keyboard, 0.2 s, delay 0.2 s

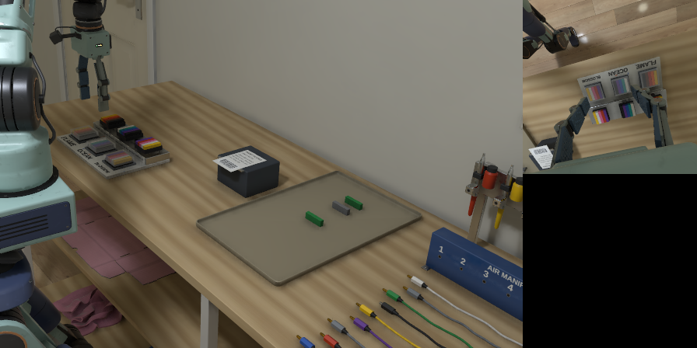R -399 594 1560, 0 100 0, -64 0 77, 90. Base. Camera 1533, 3 45 89, 100 -6 0

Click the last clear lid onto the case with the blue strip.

esc
